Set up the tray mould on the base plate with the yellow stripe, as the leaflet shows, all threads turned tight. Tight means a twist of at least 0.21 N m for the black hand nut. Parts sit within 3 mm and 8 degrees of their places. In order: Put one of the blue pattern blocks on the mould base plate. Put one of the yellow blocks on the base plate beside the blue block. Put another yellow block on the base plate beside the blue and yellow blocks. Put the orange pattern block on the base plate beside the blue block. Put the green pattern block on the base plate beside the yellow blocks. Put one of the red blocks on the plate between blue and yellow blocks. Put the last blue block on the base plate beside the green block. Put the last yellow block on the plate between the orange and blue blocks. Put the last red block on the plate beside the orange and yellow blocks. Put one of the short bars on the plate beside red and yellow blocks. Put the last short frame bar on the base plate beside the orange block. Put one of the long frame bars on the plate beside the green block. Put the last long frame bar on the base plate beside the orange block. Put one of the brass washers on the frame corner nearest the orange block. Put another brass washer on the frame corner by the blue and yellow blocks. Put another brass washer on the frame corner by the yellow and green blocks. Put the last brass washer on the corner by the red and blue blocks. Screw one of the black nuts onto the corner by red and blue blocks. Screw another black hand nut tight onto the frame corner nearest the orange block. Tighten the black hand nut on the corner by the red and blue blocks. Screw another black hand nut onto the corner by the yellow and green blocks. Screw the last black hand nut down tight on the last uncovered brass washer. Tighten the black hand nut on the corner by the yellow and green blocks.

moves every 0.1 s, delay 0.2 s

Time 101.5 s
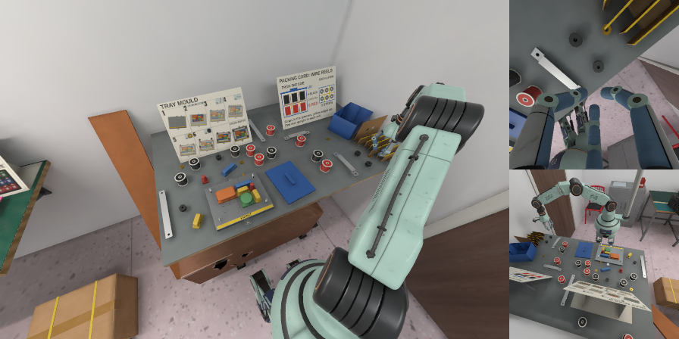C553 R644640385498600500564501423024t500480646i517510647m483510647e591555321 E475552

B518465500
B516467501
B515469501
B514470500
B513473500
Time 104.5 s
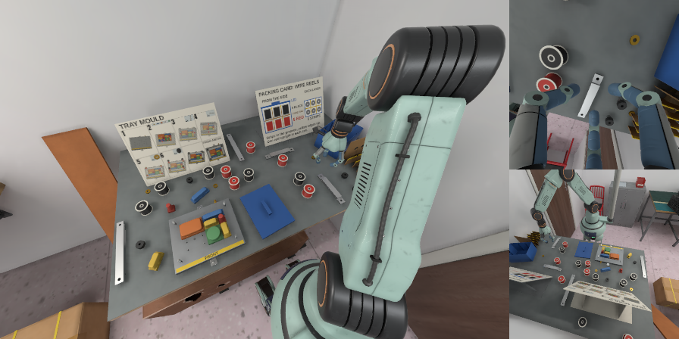C553 R574642373500600501596500529049t500467646i528516647m472516647e553525308 E475552

R438503489499477501500
R438503488499477501500
R437503488500476501500
R439503489500477501500
R440504489500477501500
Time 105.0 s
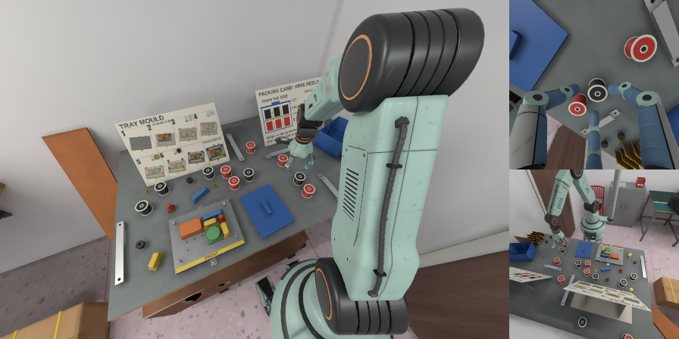C553 R540644367500600500573500568049t500467646i528516647m472516647e539521304 E475552

R439504489500477501500
R438505489500476501500
R438505489500476501500
R439505490500476501500
R438506489500476501500
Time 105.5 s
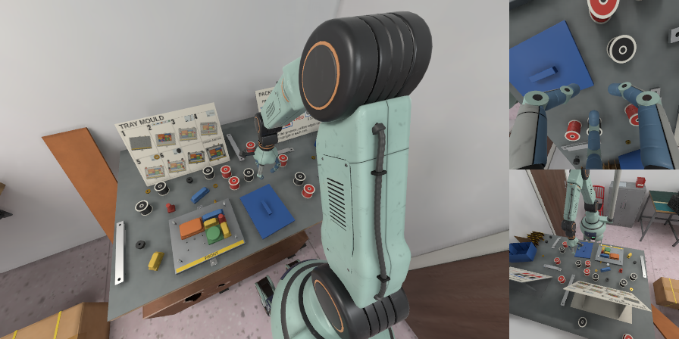C553 R506646361500600500536500593049t500467646i528516647m472516647e526522302 E475552

R439507489500475500500
R437507489500473500500
R439508490499474501500
R438510489499472501500
R439511489500469501500
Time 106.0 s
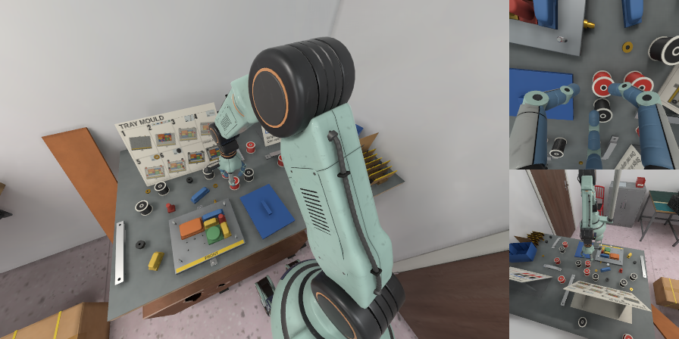C553 R472649355501600500488500599049t500467646i528516647m472516647e510528303 E475552

R442513490500467501500
R451515491500469501500
R464516494500474501500
R480514497500482501500
R492509499500491501500
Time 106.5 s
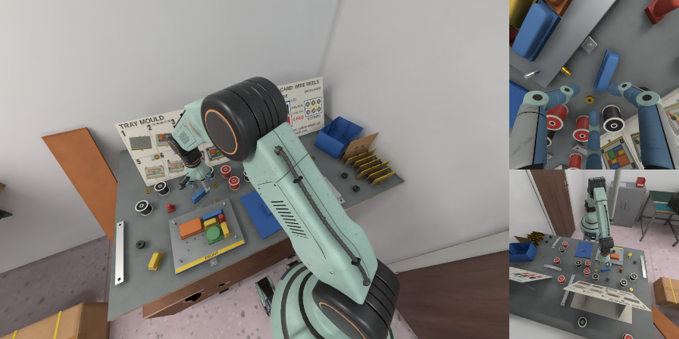C553 R440655349501600500436501577050t500467646i528516647m472516647e492541304 E475552

hold
R500500500
hold
hold
R498505500
R497510500500499500500
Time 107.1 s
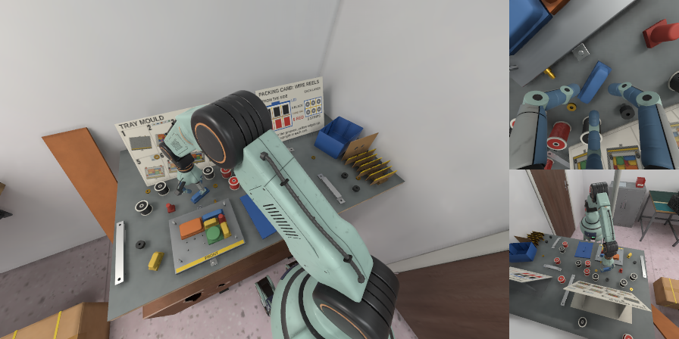C553 R434659348500600500424500565050t500467646i528516647m472516647e489545304 E475552

R497514500
R499515500
R500514499
R500510499
R500505500
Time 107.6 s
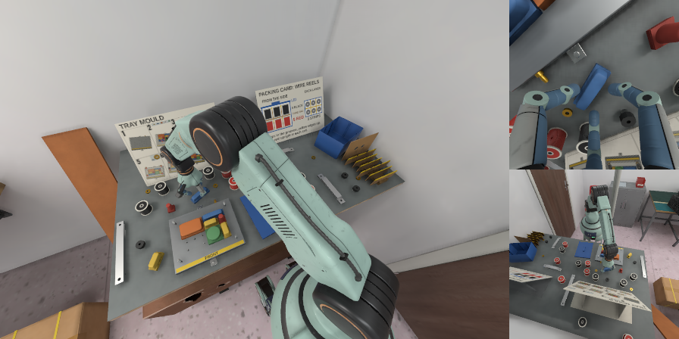C553 R433665348500600500423500564050t500467646i528516647m472516647e487548306 E475552

hold
hold
hold
hold
Rt500511500i489494500m511494500
hold
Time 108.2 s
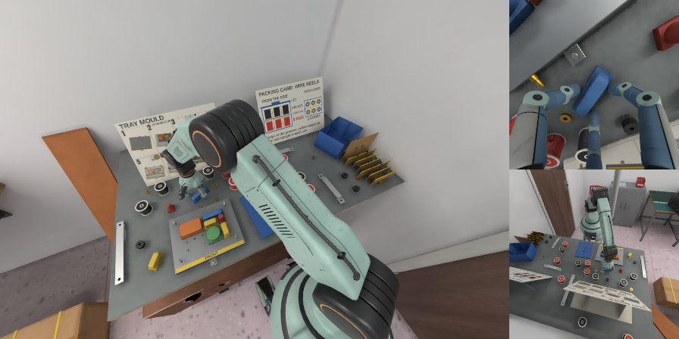C553 R433668348500600500423500564050t500467646i528516647m472516647e486550306 E475552

Rt500511500i493496499m510494499
Rt500503499i495497498m504497498
Rt500506497i492494495m507495496
Rt500508496i488493494m510493494
Rm509494495
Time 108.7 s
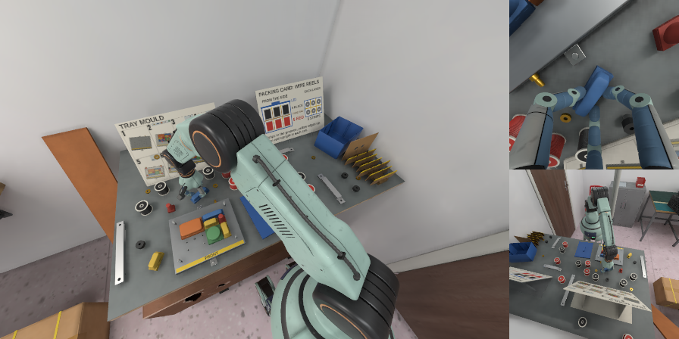C553 R433668348500600500423500564028t500477647i518511646m482511646e486550306 E475552

Rt500509496i492494496m508494496
Rt500510497i495494498m505495498
Rt500510496i497494498
Rm502494498
R500494500
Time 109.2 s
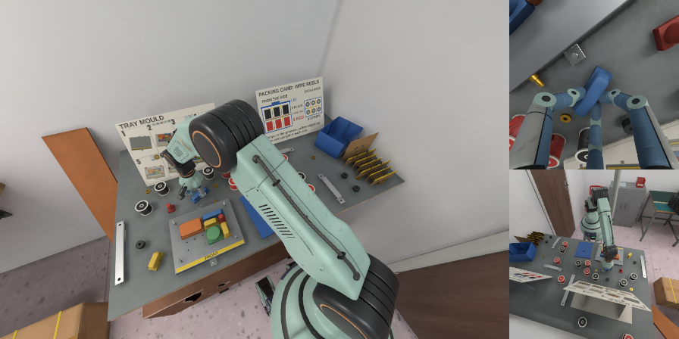C553 R433668348500600500423500564019t500478646i511510644m489510643e486550306 E475552

R500485500
R501477491501503500500i498493498
R503474477501507500500
R506474462500510500500
R508477452499511500500i496494497m504495497
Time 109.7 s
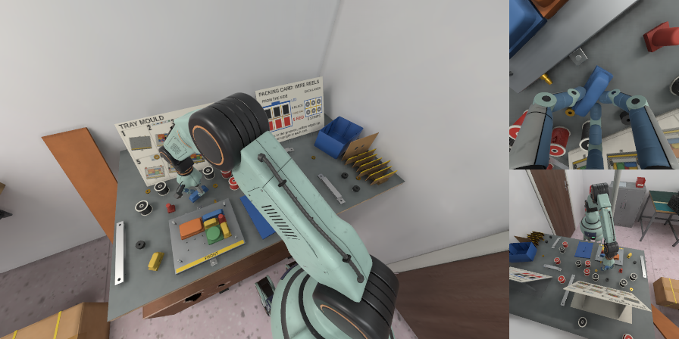C553 R434661345500600501426499567018t500478646i511510644m489510644e487546304 E475552

R509480447499511499500
R509483444500511499500
R510487442500511500500
R510491442499511500500
R509497446499511500500
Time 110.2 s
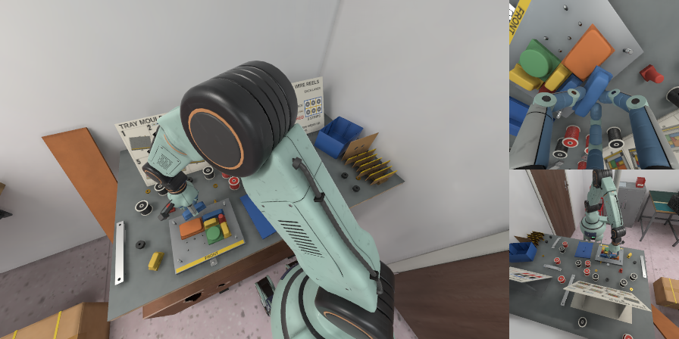C553 R438649318500600501441499581018t500478646i511510644m489510643e494529289 E475552

R508505451499511500500
R507512462499510499500
R504516479499507499500
R501514491
R501507497499501500500m503494498
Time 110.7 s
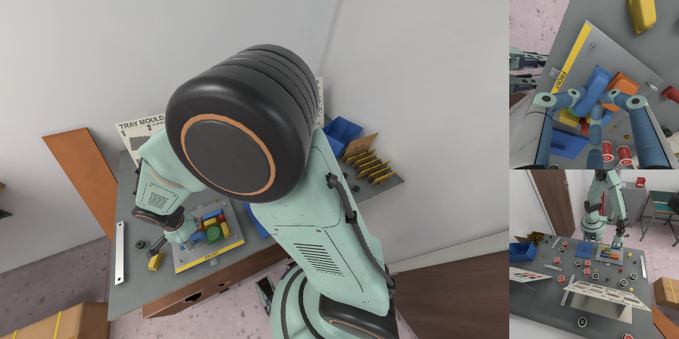C553 R442651293500600501458499591018t500478646i511510644m489510643e497522278 E475552

hold
R500500500
hold
hold
hold
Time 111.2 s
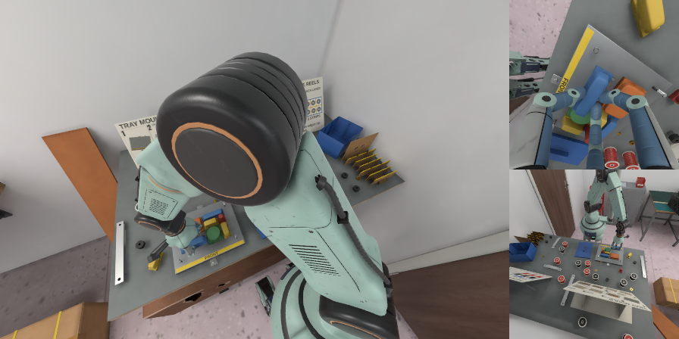C553 R442654291500600500459500591018t500478646i511510644m489510643e495524278 E475552

hold
R500500500
R499503501500501501500
R498505501
R498505500
R498505500
R499505501499501501500
